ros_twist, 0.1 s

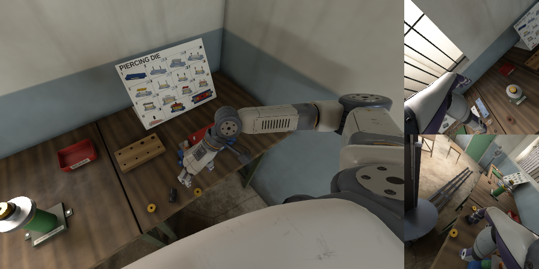R 342 -118 960, 1 0 -100, -15 99 0, 70, tips 15 4 124, 24 89 126, 6 90 126, -10 40 66, -22 39 60. L 358 514 1380, 0 0 -100, -100 0 0, 96, tips 15 12 123, 21 -106 124, 4 -106 125, -13 -107 122, -28 -104 102. Base. Head -24 53. Camera 117 -30 1514, 55 -24 -80, -41 -91 0

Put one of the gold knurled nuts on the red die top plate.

right_twist: {linear: {x: -0.047, y: 0.031, z: -0.165}, angular: {x: 0.01, y: 0.03, z: 0.48}}
right_gripper: {position: 0.070}
right_thumb: {thumb_x: 0.000, thumb_y: 0.000, thumb_z: 0.000}
right_index: {index_x: 0.000, index_y: 0.000, index_z: 0.000}
right_middle: {middle_x: 0.000, middle_y: 0.000, middle_z: 0.000}
right_ring: {ring_x: 0.000, ring_y: 0.000, ring_z: 0.000}
right_little: {little_x: 0.000, little_y: 0.000, little_z: 0.000}
left_twist: {linear: {x: 0.000, y: 0.000, z: 0.000}, angular: {x: 0.00, y: 0.00, z: 0.00}}
left_gripper: {position: 0.096}
left_thumb: {thumb_x: 0.000, thumb_y: 0.000, thumb_z: 0.000}
left_index: {index_x: 0.000, index_y: 0.000, index_z: 0.000}
left_middle: {middle_x: 0.000, middle_y: 0.000, middle_z: 0.000}
left_ring: {ring_x: 0.000, ring_y: 0.000, ring_z: 0.000}
left_little: {little_x: 0.000, little_y: 0.000, little_z: 0.000}
cmd_vel: {linear: {x: 0.000, y: 0.000}, angular: {z: 0.00}}
head: {pan: 0.00, tilt: 0.00}
